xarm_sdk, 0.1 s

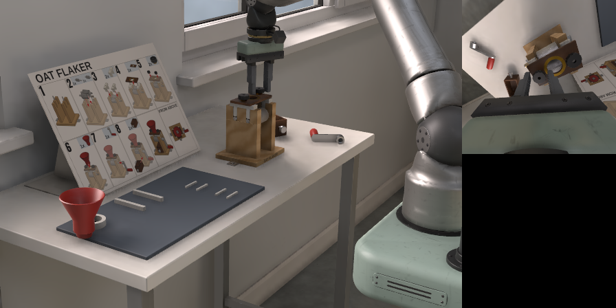R 604 -266 168, 0 0 -100, 40 92 0, 35. Camera -353 1343 647, 51 -79 -33, -84 -55 1
arm.set_servo_cartesian([603.7, -265.7, 168.1, -179.9, 0.3, 156.3])
arm.set_gripper_position(270)

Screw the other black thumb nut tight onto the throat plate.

arm.set_servo_cartesian([603.7, -265.6, 167.1, -179.9, 0.3, 185.8])
